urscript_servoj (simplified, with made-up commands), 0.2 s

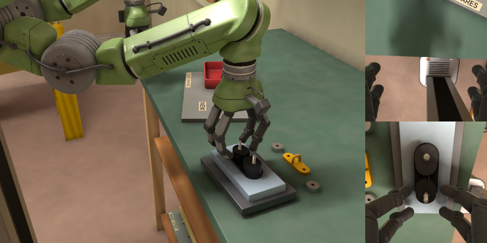R joints 22 -22 76 57 124 143 -86, 446 -344 65, 0 0 -100, -99 -13 0, 40, tips 18 -28 147, 18 28 147, -18 27 147, -18 -27 147. L joints -9 -54 87 82 113 156 -148, 356 155 96, 0 0 -100, 0 -100 0, 126, tips 18 74 147, 18 -74 147, -18 -74 147, -18 74 147. Torso joints 841. Base. Camera 168 -927 491, 24 83 -50, 95 -30 -3
right: servoj([0.3824, -0.3858, 1.3298, 0.9894, 2.1612, 2.4979, -1.4979])
right: rq_move(174)
right: set_thumb([0.018, -0.028, 0.147])
right: set_index([0.018, 0.028, 0.147])
right: set_middle([-0.018, 0.027, 0.147])
right: set_ring([-0.018, -0.027, 0.147])
left: servoj([-0.1532, -0.9368, 1.5223, 1.4332, 1.9795, 2.7159, -2.5798])
left: rq_move(0)
left: set_thumb([0.018, 0.074, 0.147])
left: set_index([0.018, -0.074, 0.147])
left: set_middle([-0.018, -0.074, 0.147])
left: set_ring([-0.018, 0.074, 0.147])
set_torso([0.841])
set_base([0.000, 0.000, 0.0000])

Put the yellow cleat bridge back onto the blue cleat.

right: servoj([0.3809, -0.3916, 1.3660, 0.9729, 2.1387, 2.5269, -1.5190])
right: rq_move(177)
right: set_thumb([0.018, -0.027, 0.147])
right: set_index([0.018, 0.026, 0.147])
right: set_middle([-0.018, 0.025, 0.147])
right: set_ring([-0.018, -0.025, 0.147])
set_base([0.000, 0.000, 0.0002])
